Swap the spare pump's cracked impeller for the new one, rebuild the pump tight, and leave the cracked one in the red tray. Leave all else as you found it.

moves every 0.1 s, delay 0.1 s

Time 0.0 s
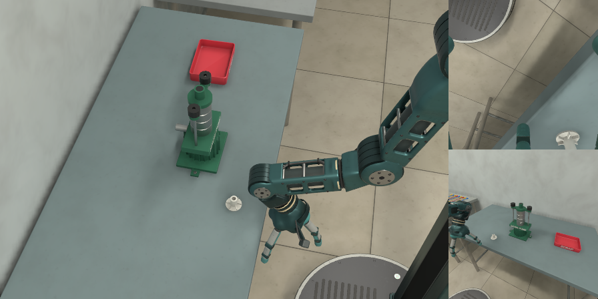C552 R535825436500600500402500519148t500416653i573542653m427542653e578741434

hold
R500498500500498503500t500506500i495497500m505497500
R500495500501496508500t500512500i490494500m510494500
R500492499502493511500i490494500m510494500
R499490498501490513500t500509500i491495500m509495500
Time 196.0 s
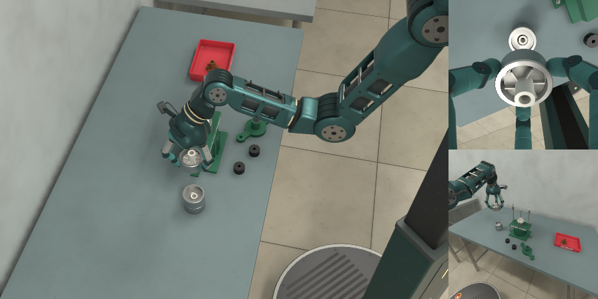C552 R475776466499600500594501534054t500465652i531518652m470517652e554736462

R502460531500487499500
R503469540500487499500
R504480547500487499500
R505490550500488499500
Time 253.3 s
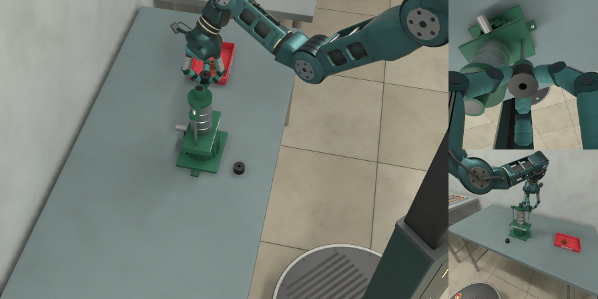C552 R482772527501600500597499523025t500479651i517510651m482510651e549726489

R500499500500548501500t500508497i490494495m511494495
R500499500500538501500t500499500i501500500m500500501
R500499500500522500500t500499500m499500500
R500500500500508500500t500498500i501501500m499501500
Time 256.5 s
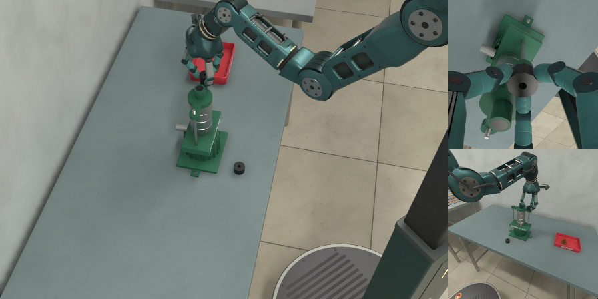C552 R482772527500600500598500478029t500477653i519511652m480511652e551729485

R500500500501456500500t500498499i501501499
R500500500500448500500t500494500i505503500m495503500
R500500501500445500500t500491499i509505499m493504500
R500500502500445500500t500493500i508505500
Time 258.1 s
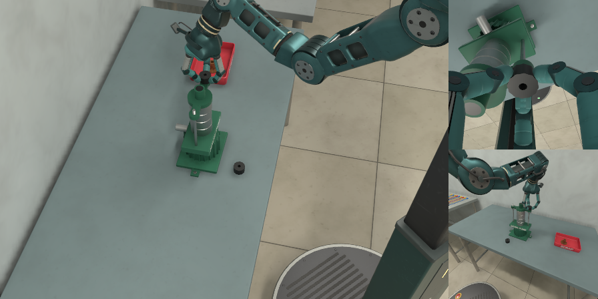C552 R482772527501600500598499521024t500479651i517510651m482510651e549726489

R500499500500547501500t500506497i492495496m509495496
R500499500500534501500t500499500i501500500m499500500
R500499500500504500500t500499500
R500499500500474499500t500499500i501501500m499501500
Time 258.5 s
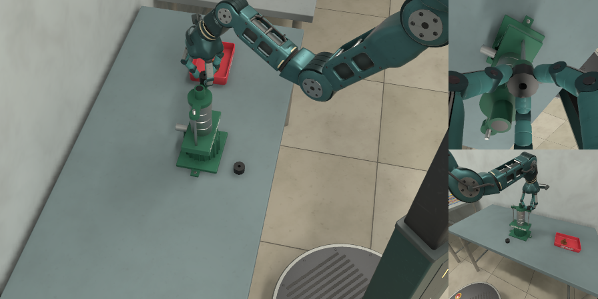C552 R482772527500600500597500478029t500477652i519511651m480511652e551729484

R500500500500456500500t500498500i501501500m499501500
R500500500500448500500t500494500i505503500m494504500
R500500500500445500500t500491500i507504500m492505500
R500500501500444500500t500493500i507504500
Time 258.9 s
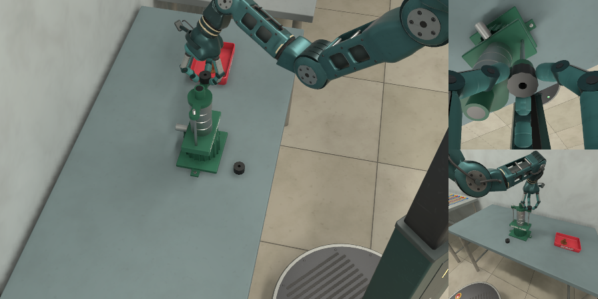C552 R483772527501600501592499539036t500473652i522513651m477513652e549725490

R500500501499444500500t500497501i504503501
R499499501499446500500t500503501i498499501m503498501
R499499500500453501500t500509501i492495501m509495501
R500500499500466501500t500512500i490494500m510494500
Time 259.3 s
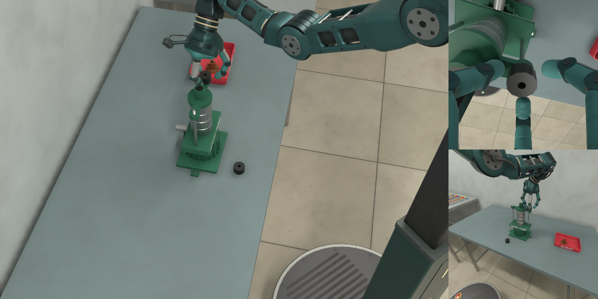C552 R482772528500600500528500596041t500471653i525514653m475515653e537709501

R500500499500496500500t500504499i498499499m503499499
R500499500500526499500t500511496i487493494m513492494
R501500500500544500500t500521489i475486484m526485484
R501500500500552500500t500532481i464479472m537479471
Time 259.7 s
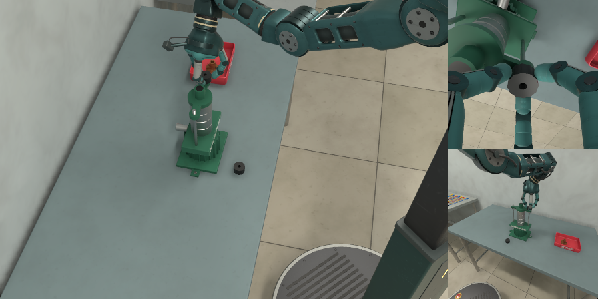C552 R482772527500600500542499591027t500478652i519511651m481511652e538710500

R501499500500555500500t500531481i464479472m537479471
R500499500500556500500
R500499500501556501500
R500499500501554501500t500522488i474485482m527484482
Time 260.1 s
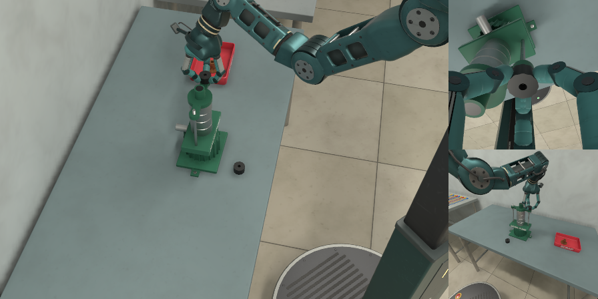C552 R482772527501600500598499521025t500479651i517510651m482510651e549726489

R500499500500548501500t500507497i492495496m509495496
R500499500500534500500t500499500i501500500m499500500
R500499500500504500500t500499500
R500500500500474500500t500498500i501501500m499501500
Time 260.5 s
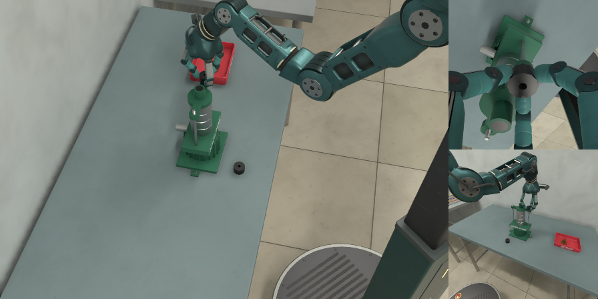C552 R482772527500600500597500477029t500477652i519511651m480511652e551729484

R500500500500456500500t500498500i501501500m499501500
R500500500500448500500t500494500i505503500m494503500
R500500500500444500500t500492500i507504500m493504500
R500500501500444500500i506504501
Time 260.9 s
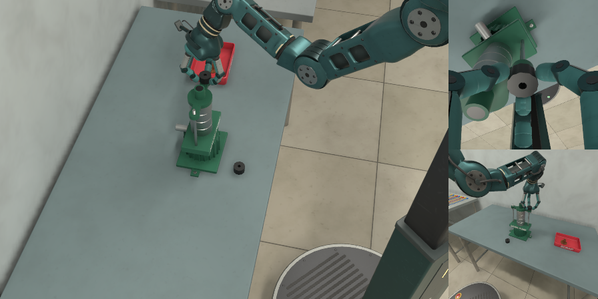C552 R483772527500600501587499549039t500471652i523513651m476514652e547723492

R500500501500445500500
R500499501499446500500t500503501i498499501m503499501
R499499500499452500500t500509501i492496501m508495501
R499499499499466500500t500511500i490494500m510494500
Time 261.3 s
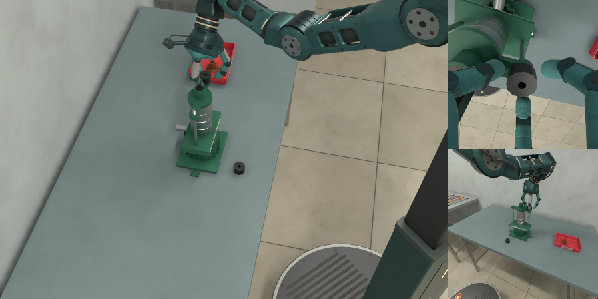C552 R482772528500600500527500596040t500471653i524514653m475514653e537708501

R500500499500497500500t500504499i498499499m502499499
R500500499500526500500t500510496i487493494m513493494
R501500500500544500500t500522489i474485483m527485483
R501500500500553500500t500531482i463479471m538478471
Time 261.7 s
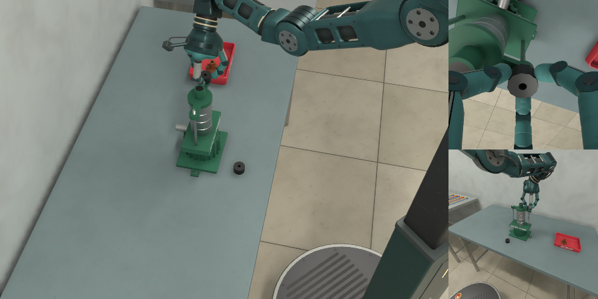C552 R482772527500600500550500587027t500478652i518510651m481511652e540714499

R501499500500555500500t500531482i464479471m537479471
R501499500501556500500
R500499499501556500500t500530482
R500499499501554501500t500522488i473485482m527484482
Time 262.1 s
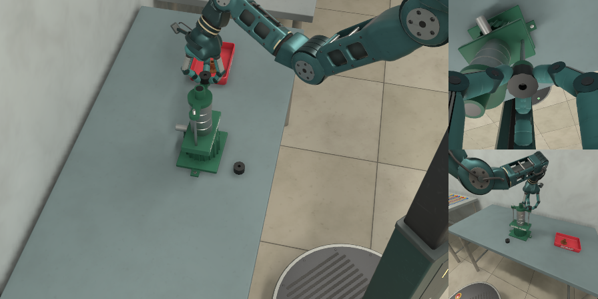C552 R482772527501600500598499521025t500479651i517510651m482510651e549726489

R500499500500547501500t500506497i491495496m509495496
R500499500500537501500t500499500i501500500m499500500
R500499500500521500500t500499500
Rt500498500i501501500m499500500
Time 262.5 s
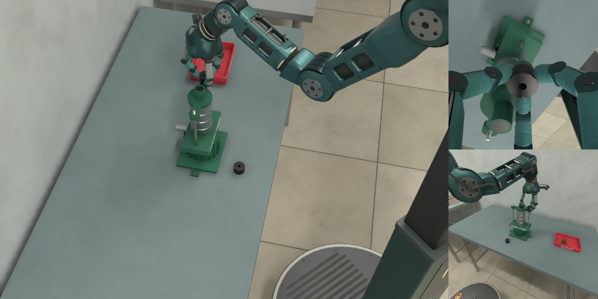C552 R483772527500600500595500467029t500477652i519511652m480512652e551729483

Rt500498500i501501500m499501500
Rt500494500i506503500m495503500
Rt500493500i508504500m492504500
R500500499
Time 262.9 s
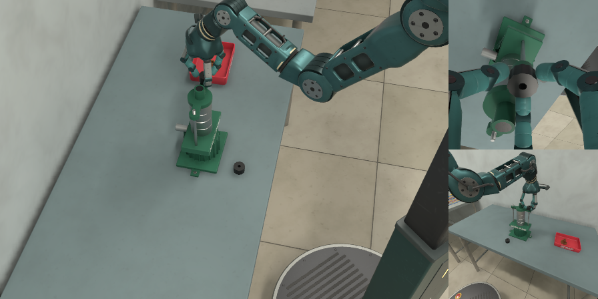C552 R482772528500600500594500467039t500471652i524514652m476514652e551729483

Rm496502500
R500500500500499500500t500499501i502501501
R500500500500488500500t500499501
R501500500500472500500
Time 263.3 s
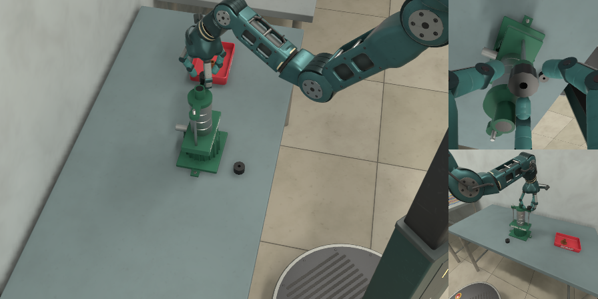C552 R482772527500600500596500474048t500468652i528516652m472516652e551729484

R501500500500458500500
R500501501500450500500
R499500501500446500500
R500500501500444500500
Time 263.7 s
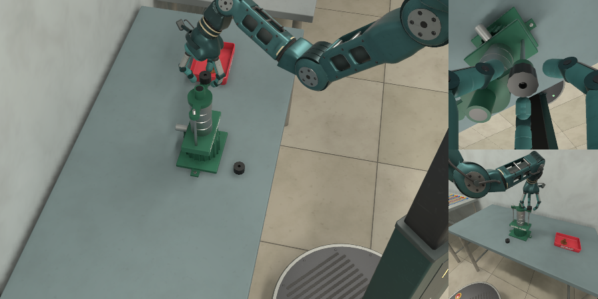C552 R483772527500600501590499543048t500468653i528516653m472516652e547724492

R500500502500444500500
R500499502500445500500t500502500i498499500m501500501
R499499500499451500500t500508500i493496500m506497501
R499499498499460500500t500512500i489494500m510494500
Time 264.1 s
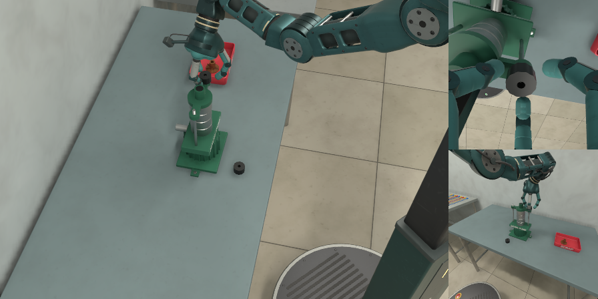C552 R482772528500600500532500595044t500470653i526515653m473516653e538709501

R500500499500487500500t500512500i489494500m511494500
R500500500500518500500t500507497i491495496m510494496
R501501500500540500500t500516492i480488488m520488488
R501501500500551500500t500526484i469482476m531482476
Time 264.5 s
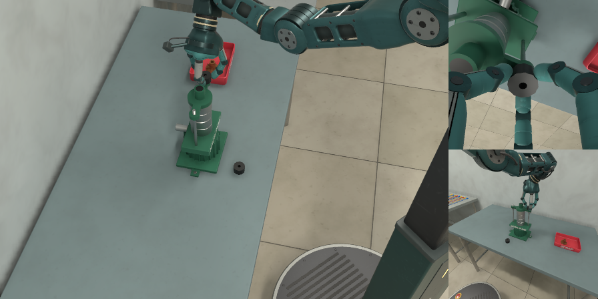C552 R482772527500600500536500593027t500478653i519511653m481511653e537709501

R500500500500555500500t500528483i467481474m533481475
R500499500500556501500t500530482i465480472m534480473
R501499500501556501500i465480472m535480472
R501499500501555500500t500526485i469482477m531482477
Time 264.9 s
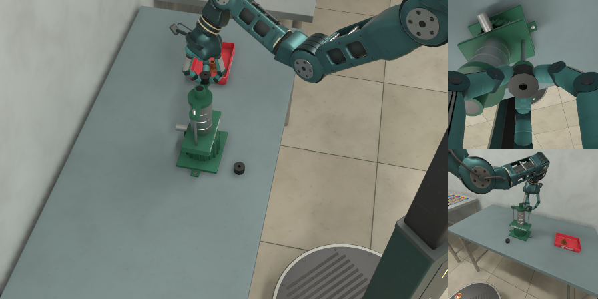C552 R482772527500600500596500527024t500480651i517510651m482510651e549725490

R500499500500550500500t500511495i486492493m514492493
R500499500500541501500t500499500i500500501m500500501
R500499500501513500500t500499500i501500500m499500500
R500499500501482500500t500498500i501501500m499501500
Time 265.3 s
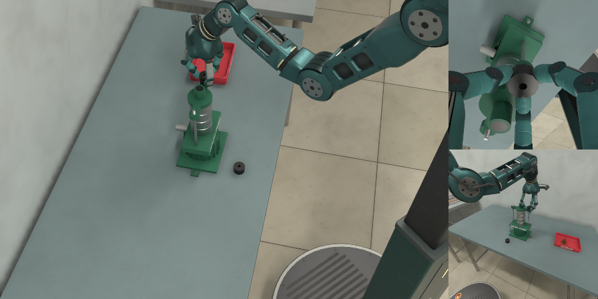C552 R482772527500600500597500475028t500477652i519511652m481511652e551729484

R500500500500460500500t500499499i501501499m499501499
R500500500500449500500t500496499i504502499m497502499
R500500501500445500500t500491500i508505500m492504500
R500500501500445500500t500491501i508505501
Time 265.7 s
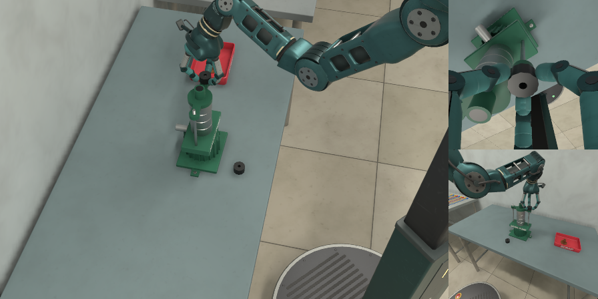C552 R483772527500600501594500533033t500474651i521512651m479512651e549726489

R500500501500445500500t500495501i505503501m495503501
R500500501500445500500t500500501i500500501m500500501
R499499500499450500500t500507500i493496500m506496500
R499499499499460500500t500511500i490494500m510494500
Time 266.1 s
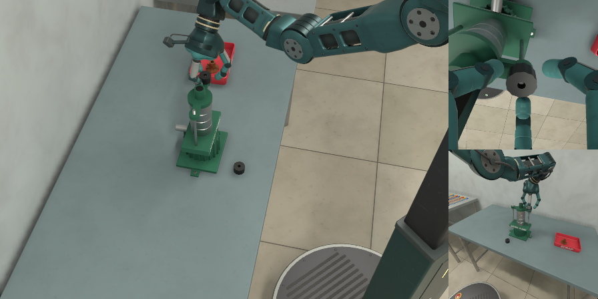C552 R483772528499600501540499592046t500468652i527516653m473516652e541714499

R500500499500487500500t500512500i490494500m510494500
R500500499500518500500t500505498i493496497m507496497
R501500500500540500500t500515493i481489489m520489489
R501501500500551500500t500526485i468482476m533481476
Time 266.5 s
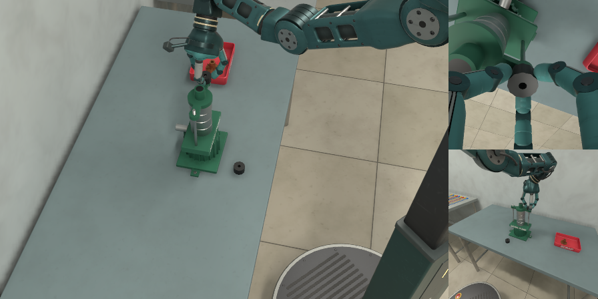C552 R482772527500600500537500593028t500477652i519511652m481511652e537709501

R500500500500555500500t500530482i464479471m536479471
R500499499500556500500
R500499499500556500500
R500499499500555501500t500525486i469482478m531482477
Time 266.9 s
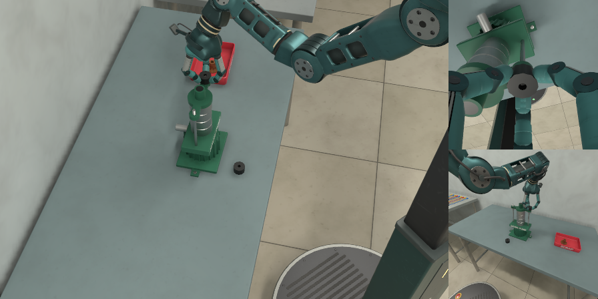C552 R482772527501600500593499537024t500479651i517510651m482510651e547723492

R500499499501550501500t500511496i486492493m514492493
R500499500501541500500t500499500i500500501m500500501
R499499500500513500500t500499500i501500500m499500500
R500500500500482500500t500498500i501501500m499501500
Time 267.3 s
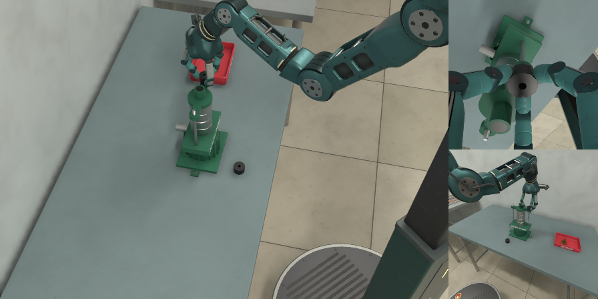C552 R483772527500600500596500473028t500477652i519511652m481511652e551729484

R500500500500460500500t500498499i501501499m499501499
R500500500500449500500t500496499i503502499m496502499
R500500501500445500500t500492500i508505500m493504500
R500500501500445500500t500493501i509505500
